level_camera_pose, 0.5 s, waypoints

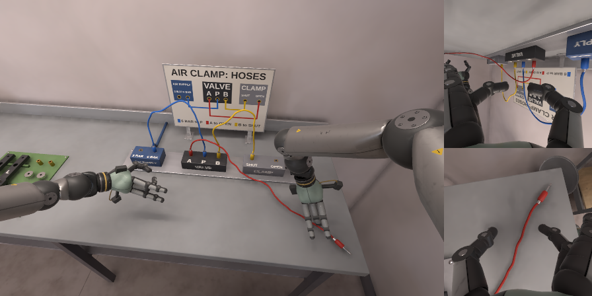R 329 680 367, 46 86 -22, -25 -12 -96, 72, tips 0 -46 145, 23 103 129, 0 44 146, -23 101 130. L -242 615 472, 74 43 52, -57 -1 82, 29, tips 0 24 129, 23 -101 131, 0 -22 130, -23 -102 129. Base. Camera 742, 0 71 70, 100 0 0
R582670342546586478475488404072t500500500i500500500m500500500r500500500 L440654368574543552443499582029t500500500i500500500m500500500r500500500 B500500500

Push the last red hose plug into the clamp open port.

R587668335539586467452489413038t500516485i500500501m500480484r500501499 Li500498498r500500501
